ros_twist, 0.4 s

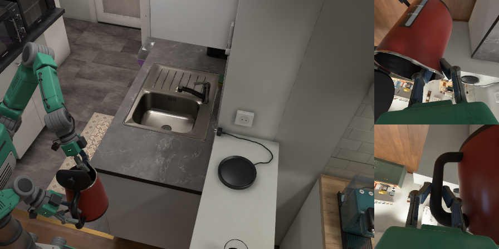R 493 -130 369, 71 5 -70, -6 100 0, 24. L 480 53 412, 42 -25 -87, -6 95 -31, 12. Base. Camera 897 -689 1480, -4 70 -72, 99 12 5

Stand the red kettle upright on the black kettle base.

right_twist: {linear: {x: 0.000, y: 0.000, z: 0.000}, angular: {x: 0.00, y: 0.00, z: 0.00}}
right_gripper: {position: 0.001}
left_twist: {linear: {x: 0.001, y: 0.000, z: 0.000}, angular: {x: 0.00, y: 0.00, z: 0.00}}
left_gripper: {position: 0.000}
cmd_vel: {linear: {x: 0.057, y: -0.158}, angular: {z: 0.098}}
